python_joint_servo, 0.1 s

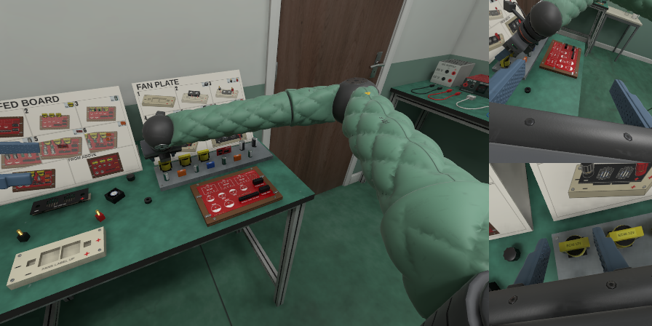R joints 90 38 -98 109 -133 72 81, 861 -86 78, 65 -1 -76, -1 -100 0, 56. L joints 45 58 -31 124 123 -54 143, 634 162 279, 6 -96 -27, -100 -7 4, 110. Torso joints 605. Base. Camera 141 -37 540, 72 -36 -59, -45 -90 1
right.servo_j([1.576, 0.655, -1.717, 1.895, -2.328, 1.257, 1.419])
right.gripper.move(0.056)
left.servo_j([0.779, 1.010, -0.543, 2.164, 2.144, -0.945, 2.500])
left.gripper.move(0.110)
torso.move(0.605)
base.move(0.000, 0.000, 0.000)

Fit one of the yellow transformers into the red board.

right.servo_j([1.576, 0.656, -1.717, 1.895, -2.328, 1.256, 1.418])
